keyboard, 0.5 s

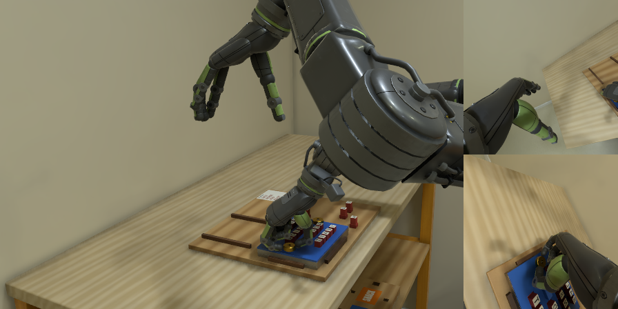R 94 479 934, 7 99 13, -100 7 0, 14, tips 15 26 106, 18 66 108, 6 43 69, -10 41 61, -22 39 55. L 8 146 744, 0 100 0, 91 0 -41, 96, tips 15 12 123, 21 -106 124, 4 -106 125, -13 -107 122, -28 -104 102. Base. Camera 515, -1 27 96, 100 5 0

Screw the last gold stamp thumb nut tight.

R> q4 x14 thumb 0 8 -3 index 2 -9 -5 middle 0 0 -3 ring 0 0 -2 little 0 0 -2
